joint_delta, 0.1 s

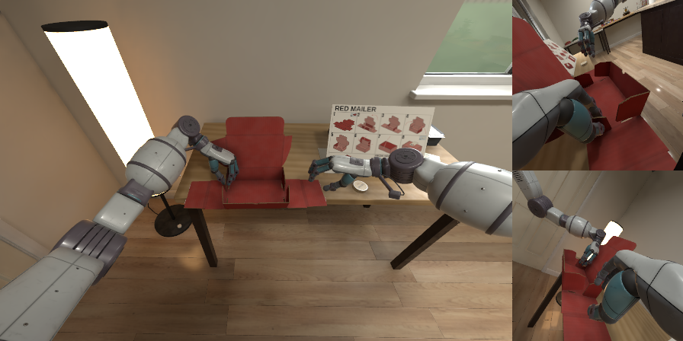R joints 77 65 -66 97 138 -37 -77, 708 -233 893, 20 47 -86, 32 80 51, 47, tips 21 24 153, 30 91 155, 6 92 155. L joints 73 23 -33 69 82 -93 -60, 777 120 830, -18 -9 -98, -2 100 -8, 0, tips 23 -48 152, 31 -65 154, 6 -66 154. Torso joints 450. Base. Head 0 43. Camera 211 -1 1412, 73 0 -68, 0 -100 0

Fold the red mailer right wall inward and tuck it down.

R386493588438646439323499i500499501m500500500 L503495495484498496497500t502478491i498514493m501510496 B500500500 E500500
